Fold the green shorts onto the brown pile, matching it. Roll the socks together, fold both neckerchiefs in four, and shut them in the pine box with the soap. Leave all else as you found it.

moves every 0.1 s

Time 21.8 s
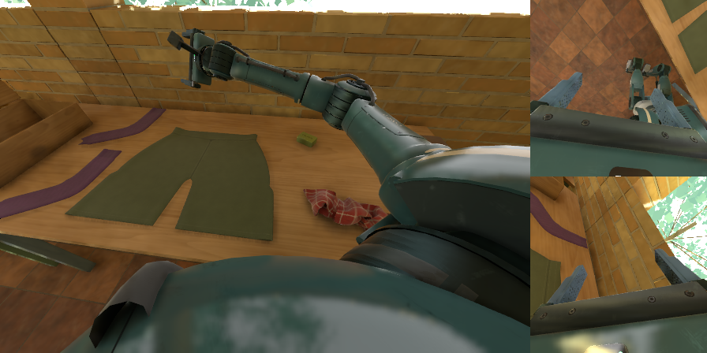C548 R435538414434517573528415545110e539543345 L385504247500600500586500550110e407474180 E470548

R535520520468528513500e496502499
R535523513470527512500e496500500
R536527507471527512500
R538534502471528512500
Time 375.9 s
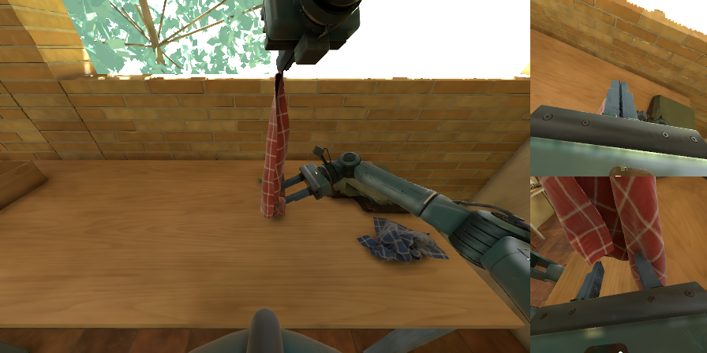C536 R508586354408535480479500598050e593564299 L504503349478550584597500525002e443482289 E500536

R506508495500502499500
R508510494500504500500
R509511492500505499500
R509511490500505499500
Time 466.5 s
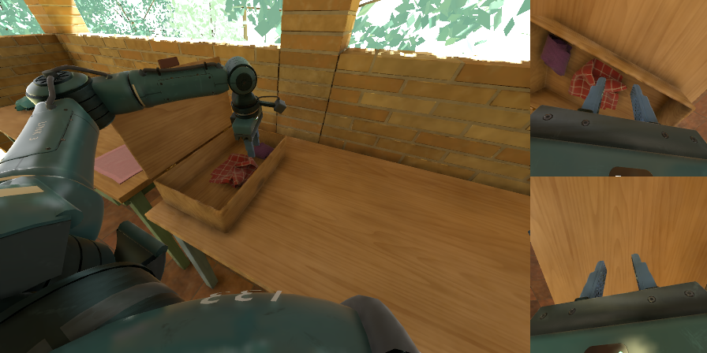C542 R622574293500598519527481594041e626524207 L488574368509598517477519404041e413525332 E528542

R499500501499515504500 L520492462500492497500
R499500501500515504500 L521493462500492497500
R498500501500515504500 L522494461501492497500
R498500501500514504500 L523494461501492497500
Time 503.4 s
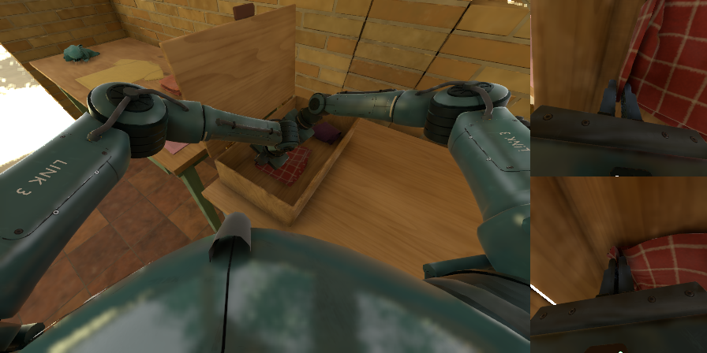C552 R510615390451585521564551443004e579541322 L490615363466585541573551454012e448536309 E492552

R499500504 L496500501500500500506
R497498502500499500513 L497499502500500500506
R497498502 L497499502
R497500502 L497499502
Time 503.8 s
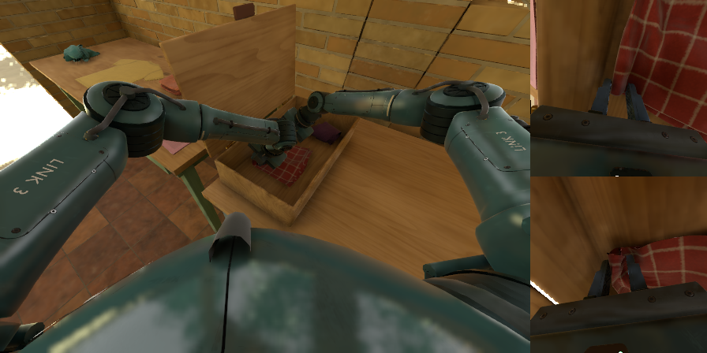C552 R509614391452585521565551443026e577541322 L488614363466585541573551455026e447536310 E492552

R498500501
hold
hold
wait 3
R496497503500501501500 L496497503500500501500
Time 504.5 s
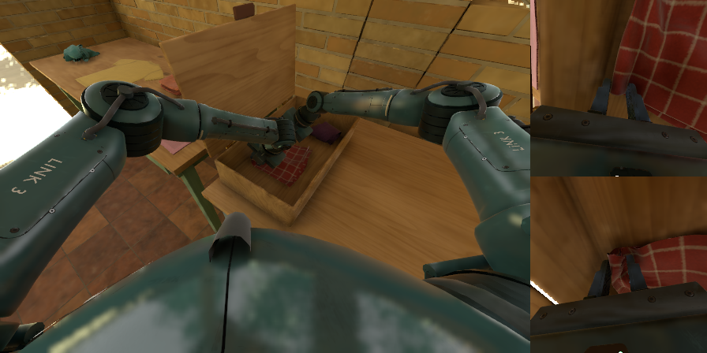C552 R509614391452585521564551443026e577541322 L488614363466585541573551454026e446536310 E492552

R493493505 L493493505
R495485504 L495485504
R499478501 L499478501
R502474499500499498500 L502474499499500499500
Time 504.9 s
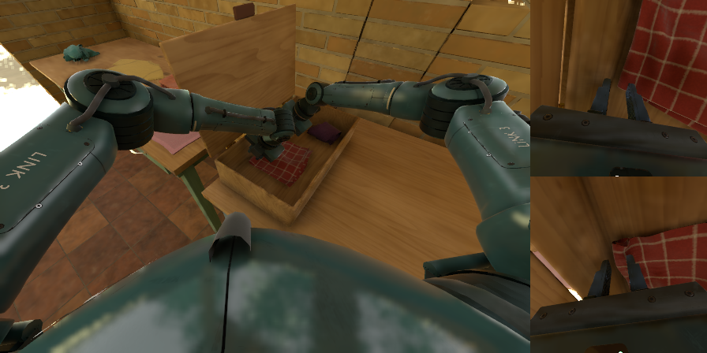C552 R507607392451585522564551443026e576539323 L486607365465585541572552454026e444533310 E492552

R503474499499499497503 L502474498498500498503
R504475498498500497503 L503475497497500498500
R505475497499500497500e503481499 L504475496497500498500
R507475498499499497500e503480498 L505475494497500498500e497483498
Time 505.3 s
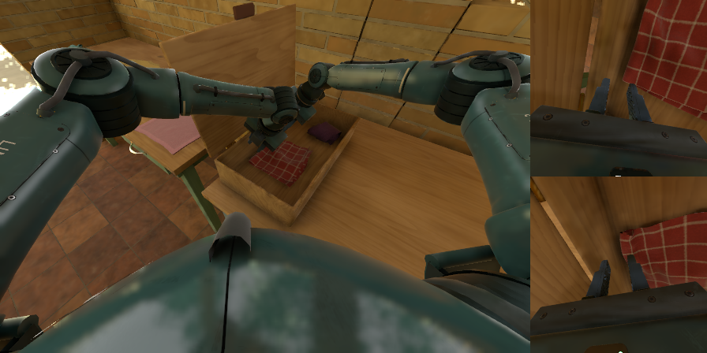C552 R509596392455587520567547443029e578531322 L488596363468587537574547452029e442527309 E492552

R508475498499499497500 L505475494497501498500
R510476497498500497500 L506476493497501498500
R511477497498500497500 L507477492497500498500
R509481498499500497500 L506481494
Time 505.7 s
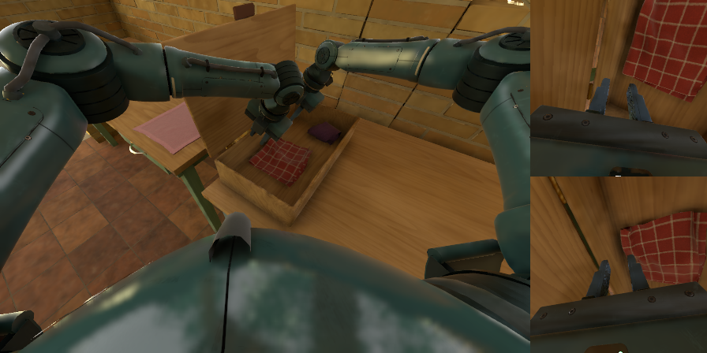C552 R513586391459589518569543442029e580525321 L490585360471590534575543450029e441521309 E492552

R506487498 L504487496499500499500
R503494499 L502494498
hold
hold
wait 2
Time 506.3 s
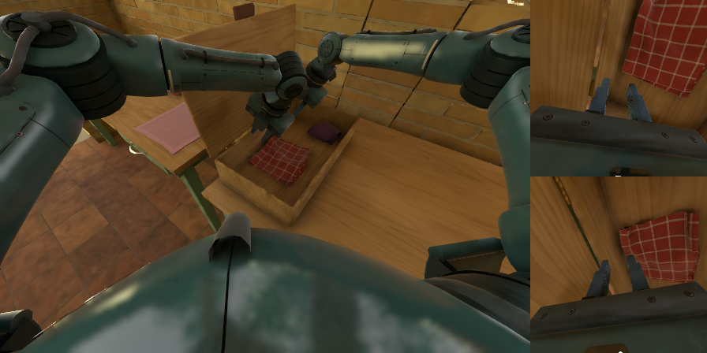C552 R515583390460590518570542442029e581523320 L491583359472590533575542449029e441519308 E492552

B499499498
B495495493
B489489486
B483483478
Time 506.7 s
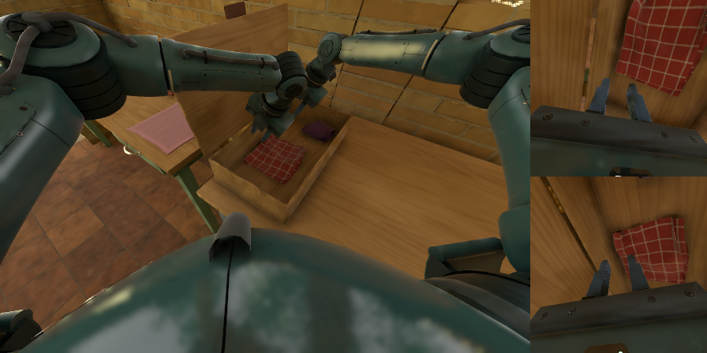C552 R515583390460590518570542442029e579523321 L491583359472590533575542449029e439519309 E492552

R501499499500500500500 B478478471
B473474465
B469471460
B466469456
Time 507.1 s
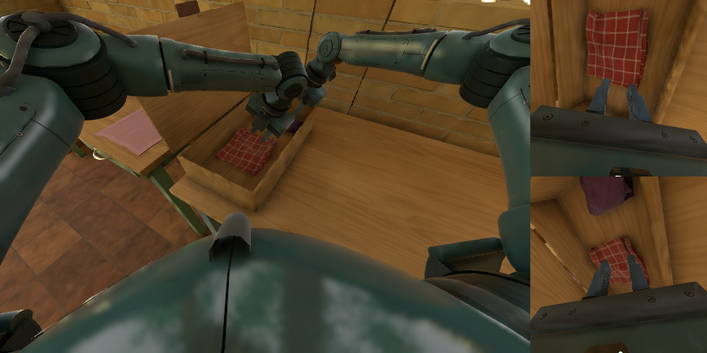C552 R514583390460590518570542442029e577523323 L491583359472590533575542449029e437519309 E492552

B464467453
B463466452
B463465452
B464466453
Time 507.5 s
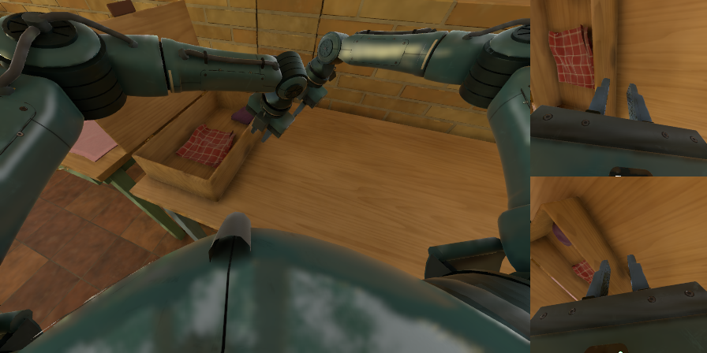C552 R514583390460590518570542442029e577523323 L491583359472590533575542450029e437519309 E492552

R500500500 B466468456
B469471459
B473475464
L499500500 B477479470
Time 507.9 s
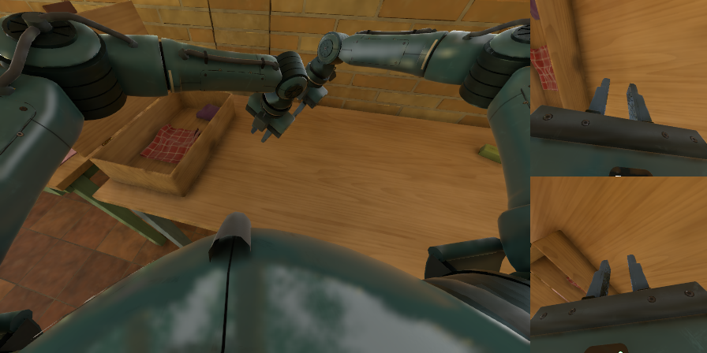C552 R514583390460590518570542442029e578523322 L491583359471590533575543450029e438519309 E492552

B482483477
B488488485
B495494492
B499498497
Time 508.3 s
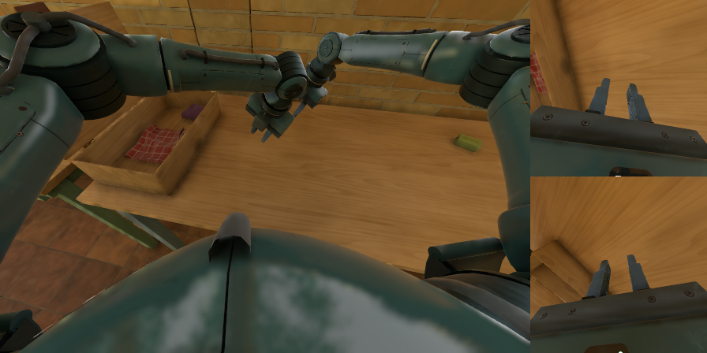C552 R514583390460590518570542442029e580523321 L491583359471590533575543450029e440519308 E492552

B500497498
B499494497
B498490494
B497487492
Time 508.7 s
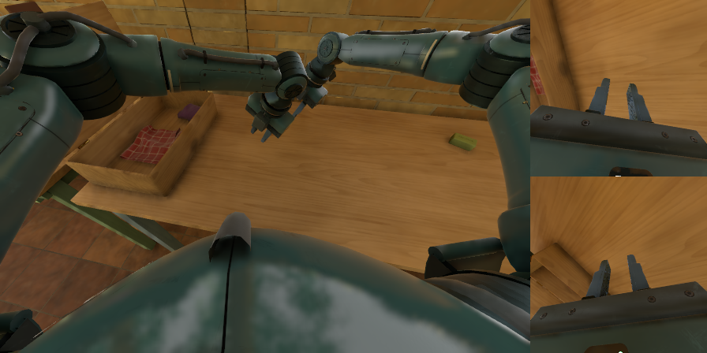C552 R514583390460590518570542442029e580523321 L491583359472590533575542450029e440519308 E492552

B497483491
B496480489
B496478487
B495476485
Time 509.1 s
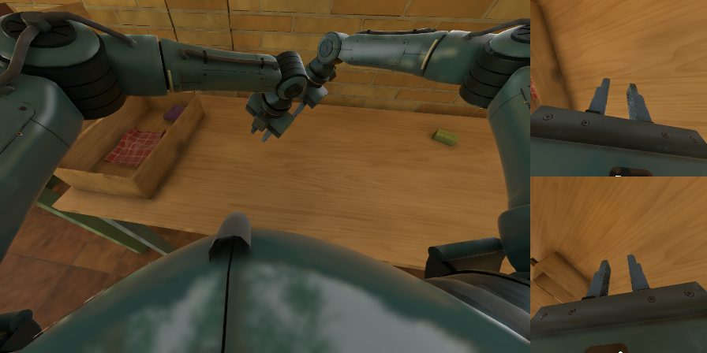C552 R514583390460590518570542442029e579523321 L491583359472590533575542449029e439519308 E492552

B495473484
B494471483
B494469481
B493467480
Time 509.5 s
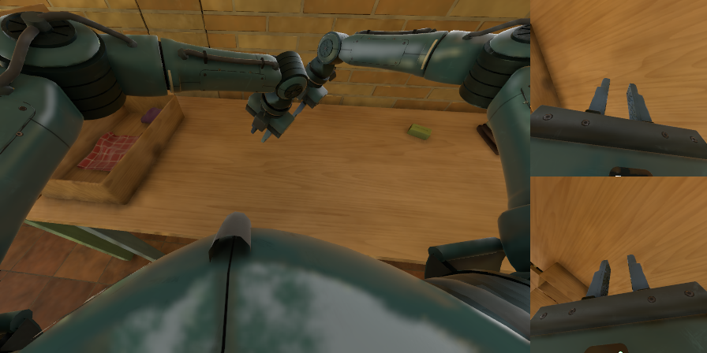C552 R514583390460590518570542442029e578523321 L491583359472590533575542450029e438519308 E492552

B493465479
B493463479
B493462478
B492462477
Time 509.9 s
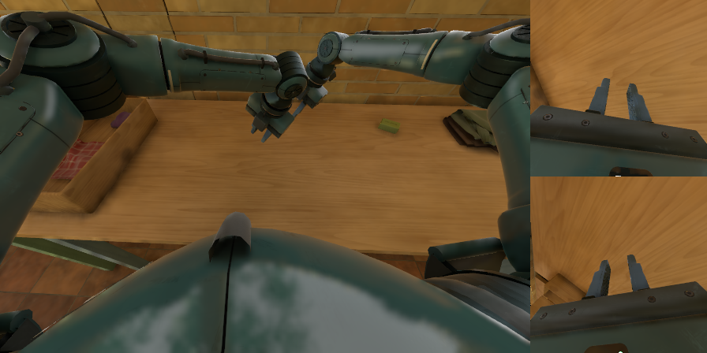C552 R514583390460590518570542442029e578523321 L491583359472590533575542449029e438519308 E492552

B492461476
B492461477
B492460477
B492461477
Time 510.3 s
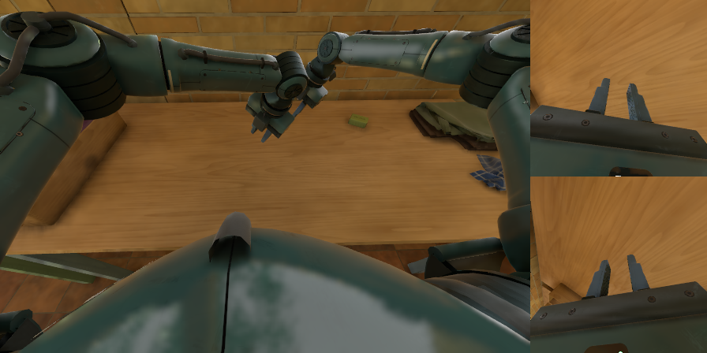C552 R514583390460590518570542442029e578523321 L491583359472590533575542450029e438519308 E492552

B492461476
B492462477
B492462478
B493464479
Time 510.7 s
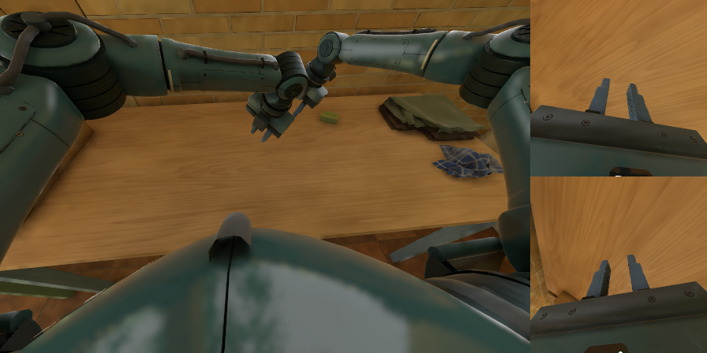C552 R514583390460590518570542442029e578523321 L491583359472590533575542450029e438519308 E492552

B493465479
B493467480
B494469481
B494471483
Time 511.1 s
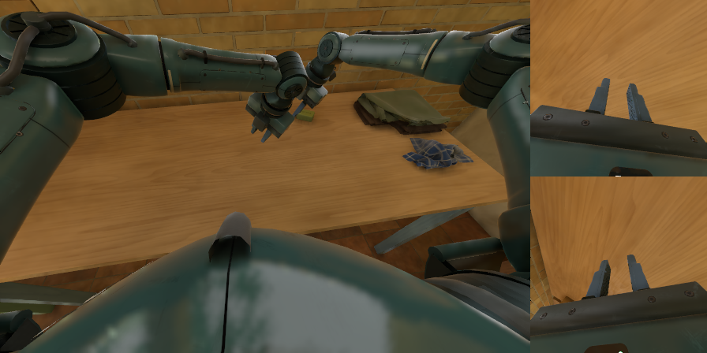C552 R514583390460590518570542442029e578523321 L491583359472590533575543450029e438519308 E492552

B495473484
B495476486
B496479487
B496481489
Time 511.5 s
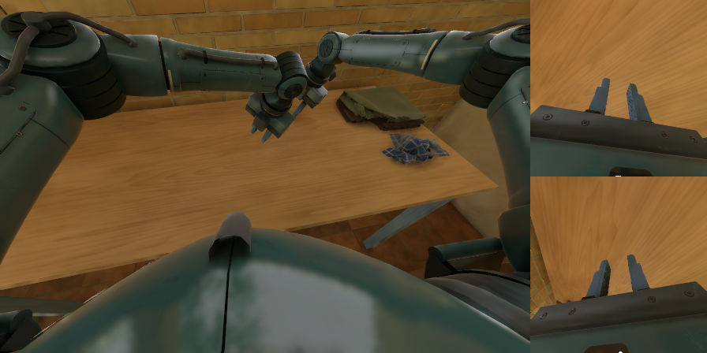C552 R514583390460590518570542442029e579523321 L491583359472590533575543450029e439519308 E492552

B497484491
B498487493
B499491494
B499494496
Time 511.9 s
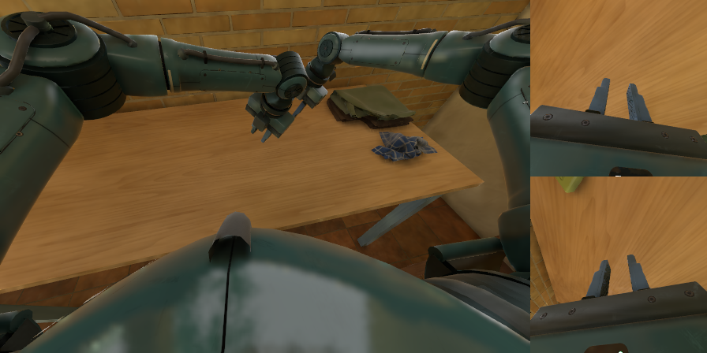C552 R514583390460590518570542442029e580523320 L491583359472590533575543450029e440519308 E492552

hold
B500498499
B502496497
B504493495
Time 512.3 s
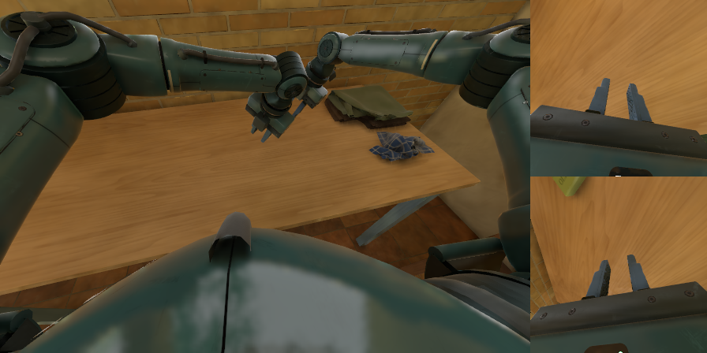C552 R514583390460590518570542442029e580523320 L491583359472590533575542450029e440519308 E492552

B505489493
B507486491
B509482489
B510479487
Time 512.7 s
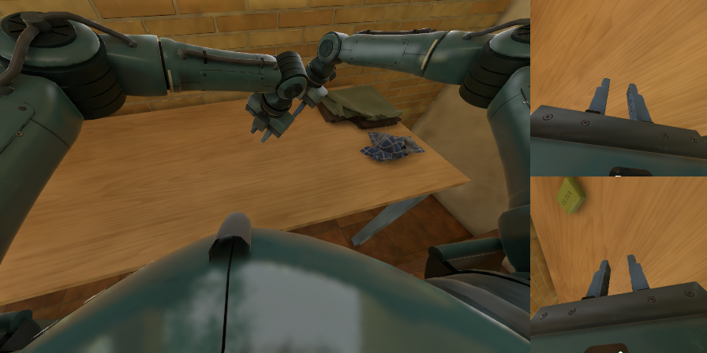C552 R514583390460590518570542442029e579523320 L491583359472590533575542450029e439519307 E492552

L501501500499500500500 B511476485
L501500500 B513474484
B514472482
B515469480
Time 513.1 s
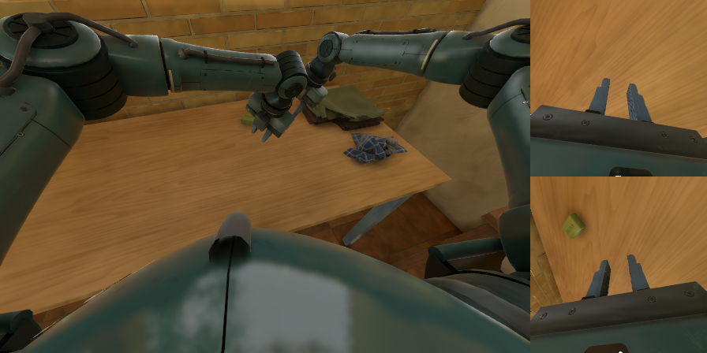C552 R514583390460590518570542442029e579523320 L491583359472590533575542449029e439519307 E492552

B516467479
B517465478
B517464477
B518462476
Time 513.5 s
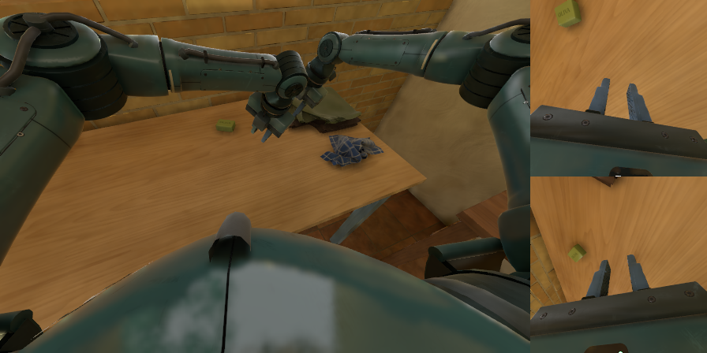C552 R514583390460590518570542442029e578523320 L491583359472590533575542449029e438519307 E492552

B519461475
B519460475
B519460475
B519460475
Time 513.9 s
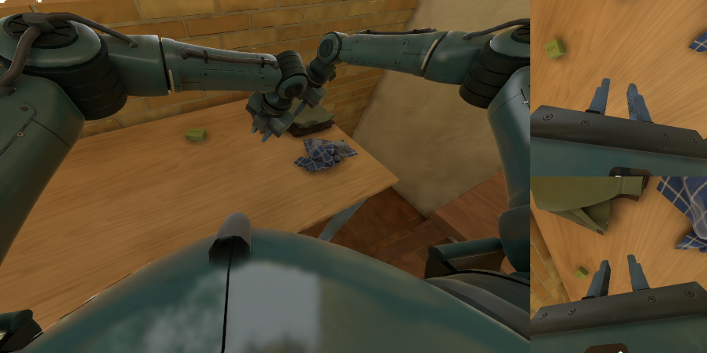C552 R514583390460590518570542442029e578523320 L491583359472590533575542449029e438519307 E492552

B519460474
B518461475
B518462476
B518463477
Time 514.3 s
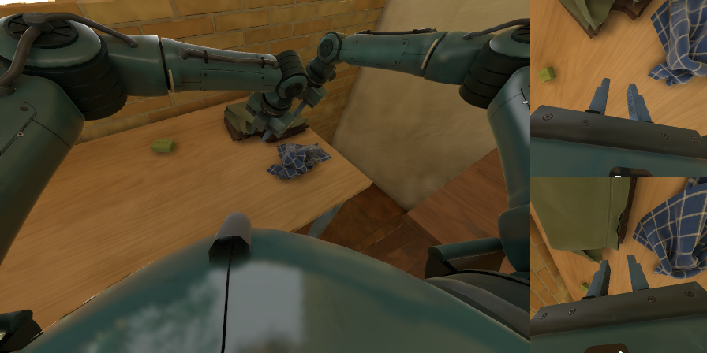C552 R514583390460590518570542442029e578523320 L491583359472590533575542449029e438519307 E492552

B517464477
B516466478
B516468479
B515471481
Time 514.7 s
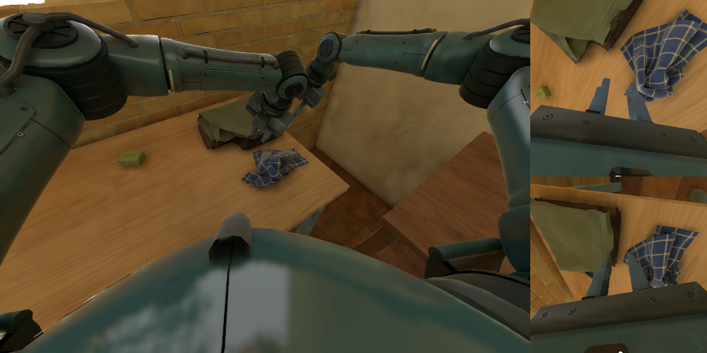C552 R514583390460590518570542442029e578523320 L491583359472590533575542449029e439519307 E492552

B513473483
B512476485
B510478486
B509481488
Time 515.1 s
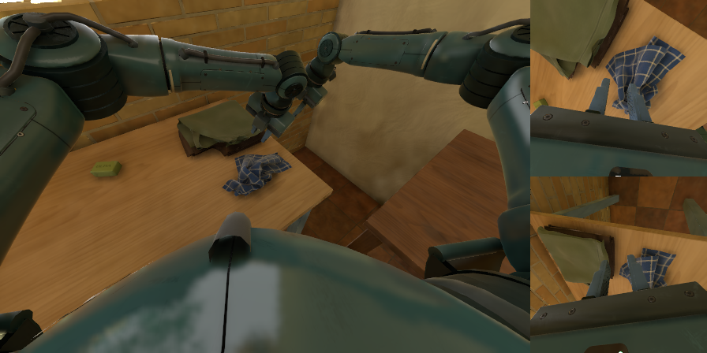C552 R514583390460590518570542442029e579523320 L491583359472590533575542449029e439519307 E492552

B508485490
B506488493
B504491495
B503495497
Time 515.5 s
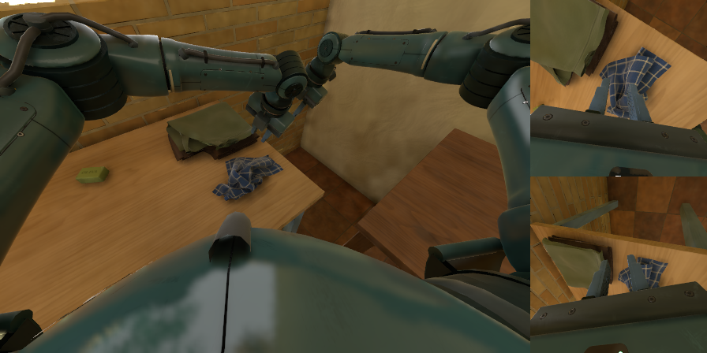C552 R514583390460590518570542442029e580523320 L491583359472590533575542449029e440519308 E492552

hold
hold
hold
hold
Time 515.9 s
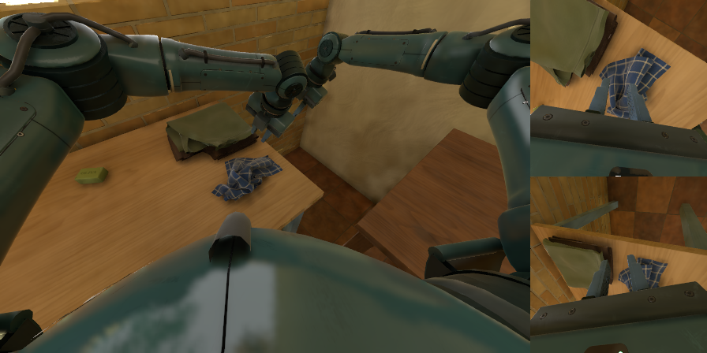C552 R514583390460590518570542442029e581523320 L491583359472590533575542449029e441519309 E492552

hold
hold
R500500500500500500503 L499500500
R499501498500497499500 L496502501499499499500
R499503495500494498500 L491504502498499498503
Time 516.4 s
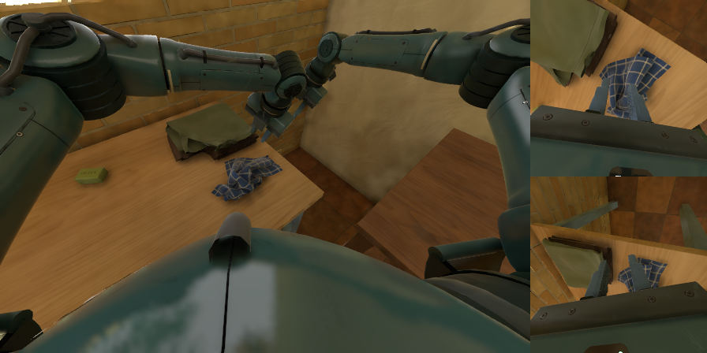C552 R514583390461590517571542443032e580523320 L490583359472590532576541449029e440519309 E492552

R498506492501491497500 L485507503497498497500
R497507490501489496500 L481509504496497496500
R497508487501486495500 L478511505495497495500
R496510486501483494503 L475511505495496494500
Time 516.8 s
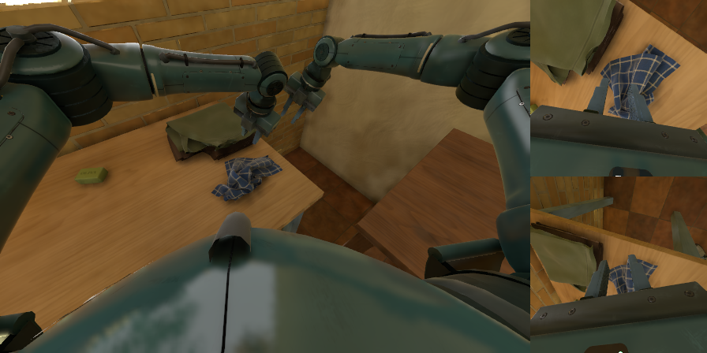C552 R513586386463592512581538456032e580523321 L483587361476594526580534450032e433522309 E492552

R496510485502482494500 L475511505494496494500
R496510485502483494505 L477512505494496494500
R497510485501483494500 L479512504494496494500
R497510486501483493500e493497502 L481511503494496494503
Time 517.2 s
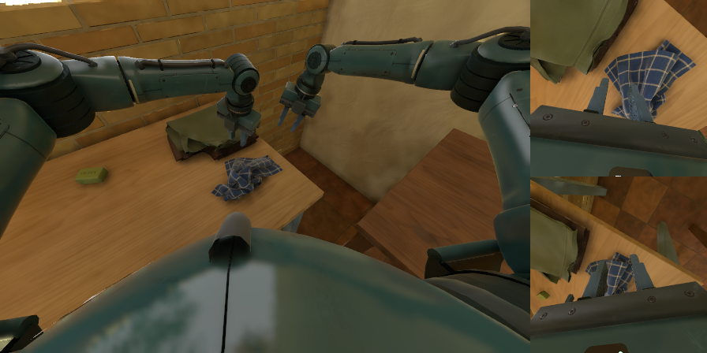C552 R512590379470595506593531480037e579525321 L473592363484597516585522453032e424527308 E492552

R496510486501483494500 L484510503494496493500
R497509486501483494500 L486510503495496494500e490506498
R497510485501483494500 L488510502496496495500
R497510486502482494503 L489509502496497496500
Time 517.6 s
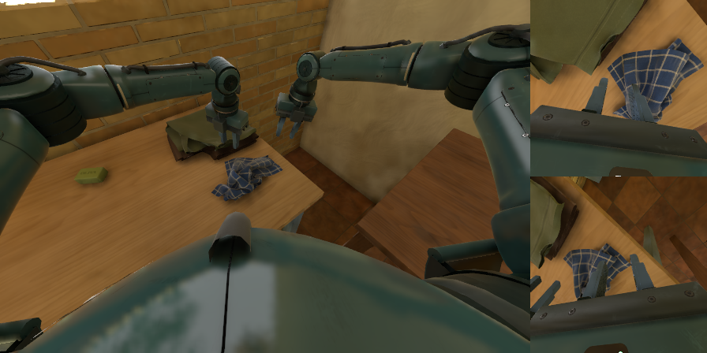C552 R510595373478597501597522505037e576524322 L467596364492599508589511457035e419530307 E492552

R497510486501483494500 L490509502497498497500
R497509486501483493500 L491509502498499498500
R497509486501483494500 L492509502498499498500
R497509486502483494500 L492508502498498498500
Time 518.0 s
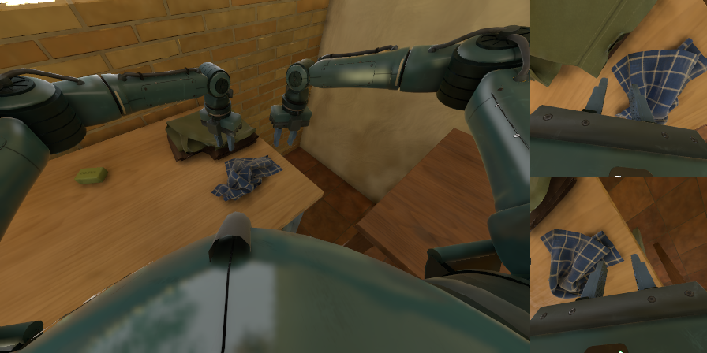C552 R509599367487599499594513531040e574525323 L463600365496600504591505458035e417533307 E492552

R498510487501483494500e492497502 L493507501498499498500
R497510487501483494500 L494507501499499498500
R497508488501485494500 L496507501499499498500
R498507489501487495500 L498506500499499499500
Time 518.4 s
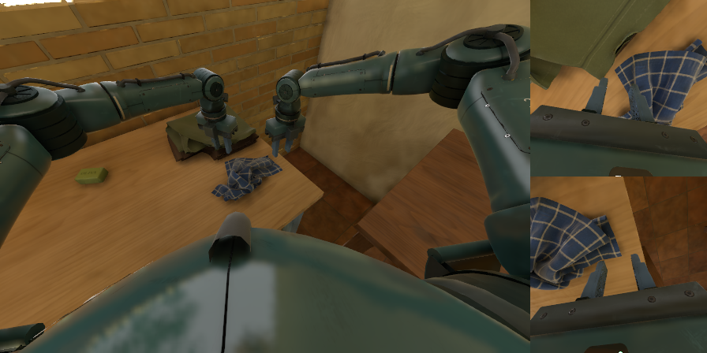C552 R508603362496600499585504553040e571524324 L460604365499600501592502460035e415536306 E492552

R498505493501490497500 L500504500499499499500
R499504495501493498500 L500503500
R499502497500496499500
hold
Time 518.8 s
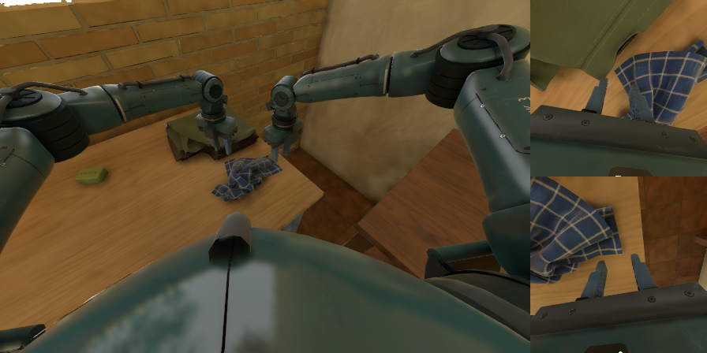C552 R507605359500600500578500563040e570524324 L460605365500600501592500461035e415537306 E492552

R500500500
hold
R500501500 L500501500
R500504500 L500504500
R500509501 L500509500
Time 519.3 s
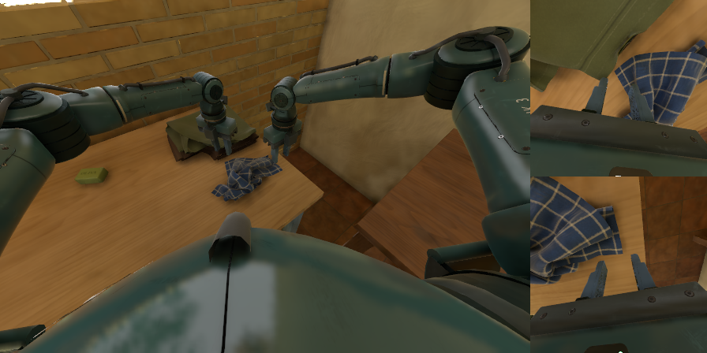C552 R507606359500600500578500563040e569525324 L460606366500600501592500461035e415537306 E492552

R499516501 L500516500
R499521501 L500521500
R499523501 L500523500
R499522502e492508502 L500522500
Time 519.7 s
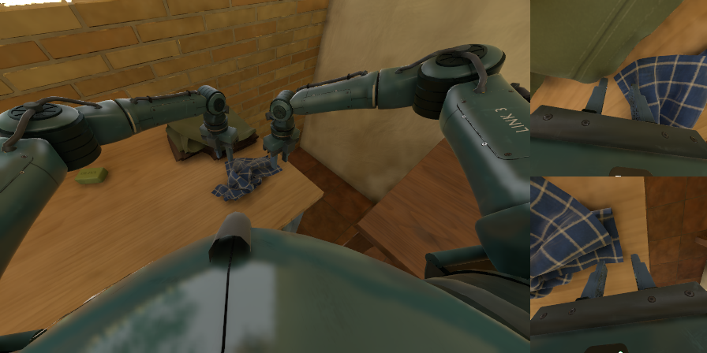C552 R507615360500600500578501563040e568530325 L460614366500600501592501461034e417542306 E492552

R499517501e493507502 L500517500
R499512502 L500520500
R500508502 L500520499
hold
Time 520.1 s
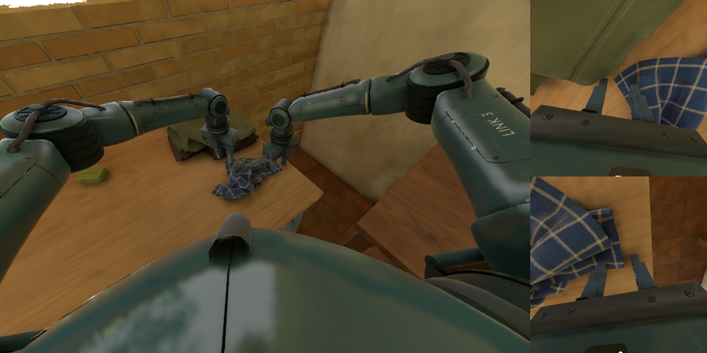C552 R507619360499600500578500563040e566532326 L460615367498600503592503461035e417542307 E492552

hold
L500518498
hold
hold
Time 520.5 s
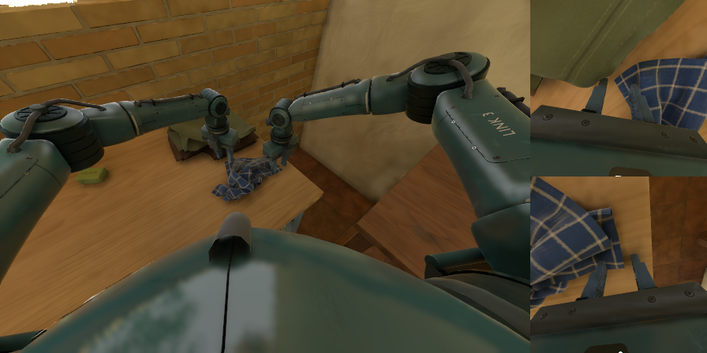C552 R507619360499600500578500563040e566532326 L460615367498600503592503461035e417542307 E492552

R499502503
R499502504
hold
hold
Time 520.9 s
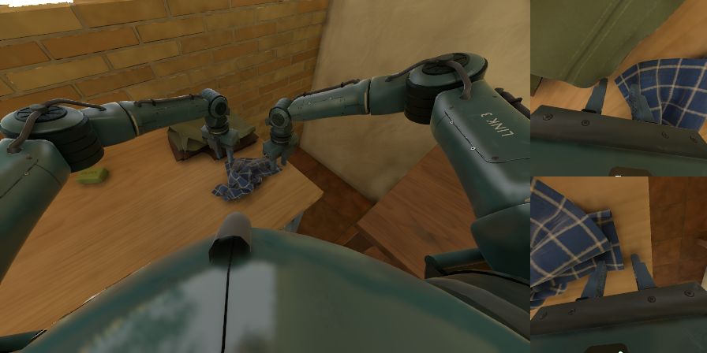C552 R507619361499600500578500563040e565532326 L460615367498600503592504461035e417542307 E492552

R499502501500500499500
hold
R500501502 L500514497496501497500
L500512497494501496500
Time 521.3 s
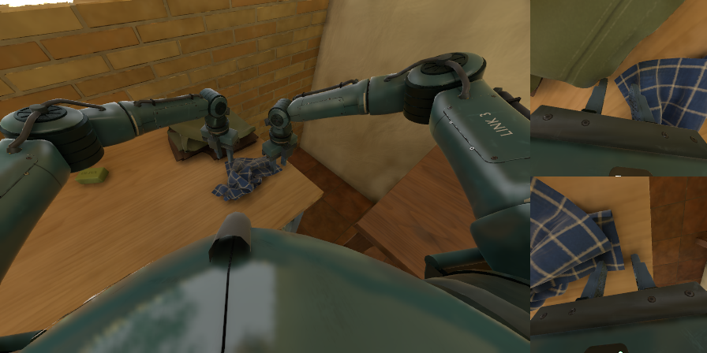C552 R506619361500600500578500563040e565532326 L460615367498600502592502461035e417542307 E492552

L501510496494501496497
L501509495495501496500
L502509493496501497496
L504509490496501498500
